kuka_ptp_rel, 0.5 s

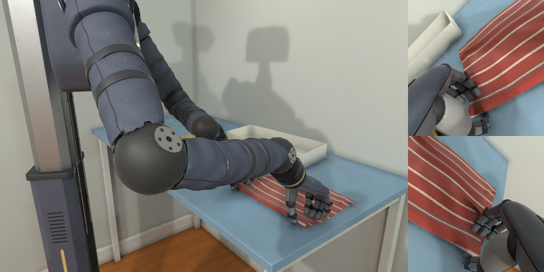R joints 19 48 -49 99 34 -38 19, 498 -221 20, 5 3 -100, 90 44 6, 36, tips 15 22 124, 21 73 125, 4 73 125, -12 73 121, -27 75 110. L joints 30 6 -83 94 -9 -103 103, 397 -25 20, 5 3 -100, -89 -45 -6, 36, tips 15 -21 124, 21 -72 125, 4 -73 125, -13 -73 121, -27 -75 110. Torso joints 804. Base. Camera 173 -854 442, 13 94 -30, 99 -15 -2

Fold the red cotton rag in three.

R: PTP_REL {A1 -0.04, A2 -0.44, A3 -0.22, A4 -1.00, A5 -0.06, A6 0.67, A7 -0.35}
R: GRIP(36.4)
L: PTP_REL {A1 -0.23, A2 -0.08, A3 -0.10, A4 -0.67, A5 -0.18, A6 0.59, A7 0.21}
